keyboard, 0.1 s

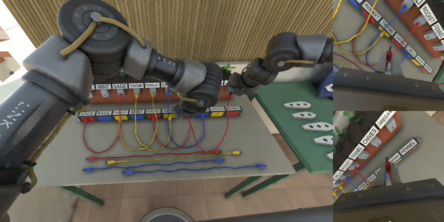R 308 428 503, 0 85 52, 89 24 -39, 13. L 70 452 400, -5 85 52, 85 -24 47, 13. Base. Camera 648, 0 75 67, 100 0 0

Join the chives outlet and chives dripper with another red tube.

R> a1 f11 w9 q4 j1 x13 L> d2 f22 w8 e4 l1 x13
